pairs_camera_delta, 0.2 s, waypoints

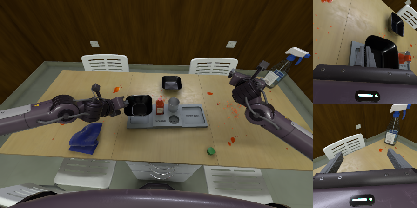R 415 -132 597, 51 -46 73, 85 42 -33, 110. L -154 -4 640, 34 -13 93, 88 -31 -37, 3. Base. Camera 611, 0 -62 -79

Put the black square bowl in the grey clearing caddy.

R: position x=+0 y=+0 z=+0 rotation rx=+0.0 ry=+0.0 rz=+0.0 | L: position x=+0 y=+21 z=+21 rotation rx=+0.1 ry=+0.1 rz=+0.0 grip=-3 | base forward=+0 left=+0 turn_left=+0.0
